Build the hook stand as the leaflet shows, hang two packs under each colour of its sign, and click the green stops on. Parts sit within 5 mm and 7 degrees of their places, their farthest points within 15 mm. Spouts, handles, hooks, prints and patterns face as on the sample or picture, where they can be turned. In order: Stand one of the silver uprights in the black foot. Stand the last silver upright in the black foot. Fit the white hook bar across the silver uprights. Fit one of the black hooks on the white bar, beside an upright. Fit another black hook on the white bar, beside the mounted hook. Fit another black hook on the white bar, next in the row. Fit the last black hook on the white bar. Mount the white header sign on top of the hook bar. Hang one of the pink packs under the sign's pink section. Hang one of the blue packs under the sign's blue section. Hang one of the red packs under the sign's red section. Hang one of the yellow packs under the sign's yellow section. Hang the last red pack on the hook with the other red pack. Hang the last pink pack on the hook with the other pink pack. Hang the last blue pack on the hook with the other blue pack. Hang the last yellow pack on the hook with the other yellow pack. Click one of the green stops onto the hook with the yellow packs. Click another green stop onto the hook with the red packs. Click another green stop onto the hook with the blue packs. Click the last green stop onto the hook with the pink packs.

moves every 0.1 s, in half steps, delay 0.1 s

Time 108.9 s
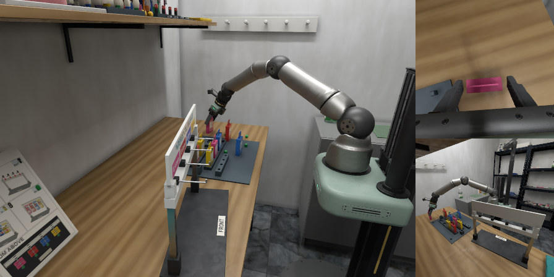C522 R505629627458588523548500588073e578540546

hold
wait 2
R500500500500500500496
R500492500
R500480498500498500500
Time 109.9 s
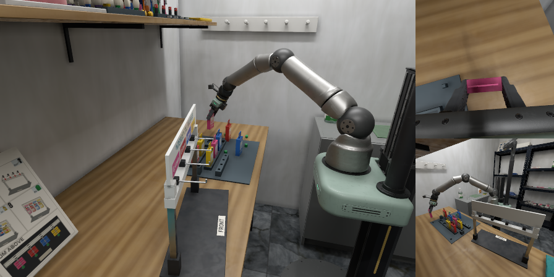C522 R507620621457588521544500590051e580533543

R520436413499492496500e517412436
R521442408499494494500
R520448406499496494500
R519452403497496495500
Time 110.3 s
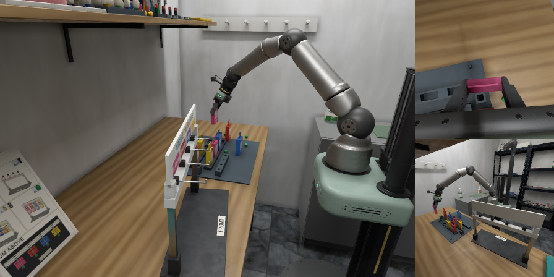C522 R511608605459589519539499592051e584514530

R516454399497494495500
R516460399499494494500
R514468398499494496500
R511474394497496497500
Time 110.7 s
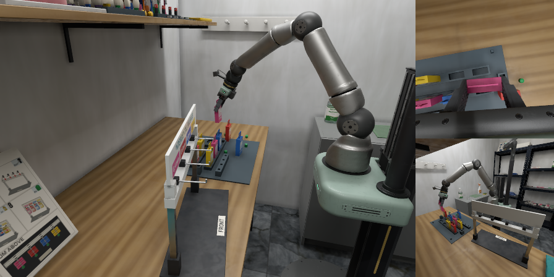C522 R515597581462591516535498594051e590500515

R507482393497496497500
R502490390499494496500
R500498391499494496500
R496506392497494497500
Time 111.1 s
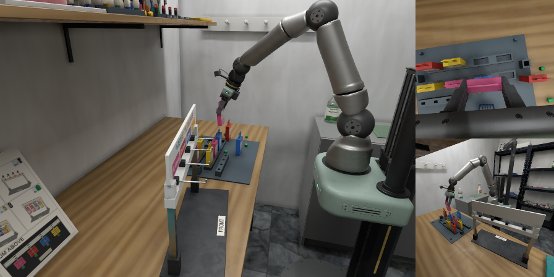C522 R517593557463592514532498595051e597492501

R494512392498494499500
R492516393500494498500
R492518391500494498500
R490520393498494500500
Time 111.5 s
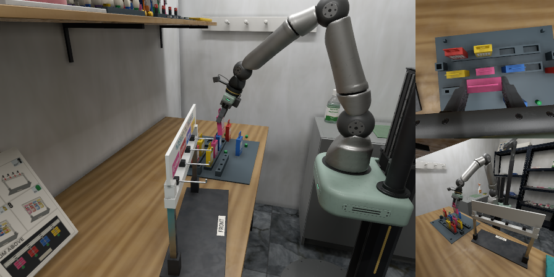C522 R515596533464592512527499596051e600489491

R490520393498494500500
R492518393500494500500
R492516391500494502500
R494512392499496502500
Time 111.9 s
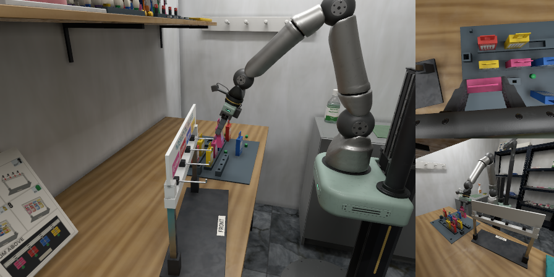C522 R514600512463592510524499597051e601488484

R494510392499496502500
R496506392500496502500
R496502392500496502500
R498498391499496502500
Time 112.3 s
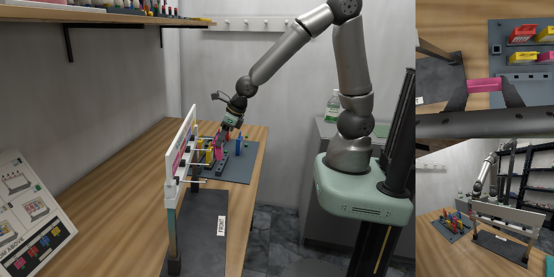C522 R513602488461592509521500598051e602487475

R500496393
R502492390500498502500
R500490391501498504500
R502490392
